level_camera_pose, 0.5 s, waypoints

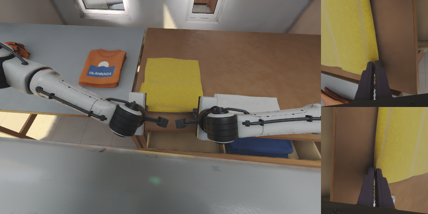R 147 501 264, 4 82 57, 6 -58 81, 4. L -67 500 280, 5 82 58, -6 58 -81, 5. Base. Head 6 60. Camera 671, 0 87 50, 100 0 0
R537625316504582557506442581004 L483625320505582558494558419005 B500500500 E500500

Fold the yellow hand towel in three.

R536625314504586551506448585019 L483625318503586551493551414020
